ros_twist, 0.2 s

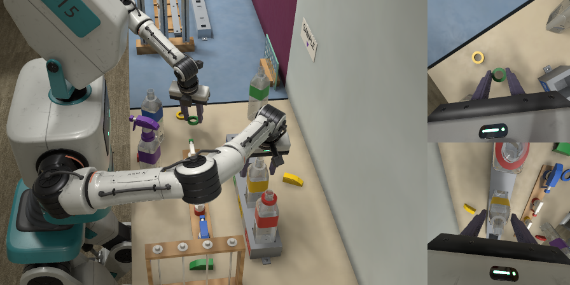R 549 -22 174, 0 25 -97, -100 0 0, 72. L 402 368 59, 11 22 -97, 92 -39 1, 41. Base. Camera 268 -1012 1241, 11 72 -68, 99 -13 2

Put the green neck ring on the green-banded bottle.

right_twist: {linear: {x: -0.006, y: -0.012, z: 0.261}, angular: {x: -0.05, y: 0.02, z: 0.09}}
right_gripper: {position: 0.072}
left_twist: {linear: {x: 0.118, y: 0.018, z: 0.218}, angular: {x: 0.01, y: 0.04, z: -0.20}}
left_gripper: {position: 0.032}
cmd_vel: {linear: {x: 0.000, y: 0.000}, angular: {z: 0.00}}
